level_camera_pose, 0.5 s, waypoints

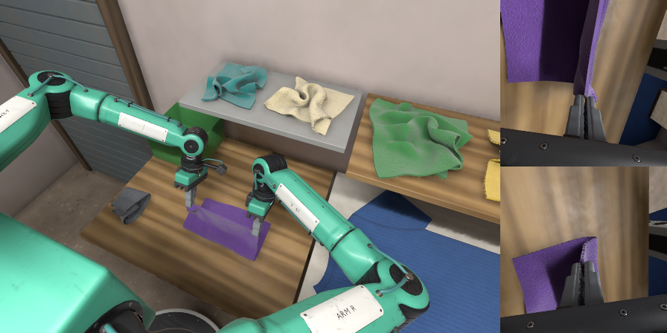R 13 721 377, -17 91 -38, -37 -41 -83, 4. L -198 713 472, -16 91 -39, -37 -42 -83, 2. Base. Camera 808, -1 75 66, 100 1 0
R503680344483591462463459417004 L451678368484591461463458417002 B500500500

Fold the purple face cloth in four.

R507688351478584450466446423000 L454686375478583449466445424000
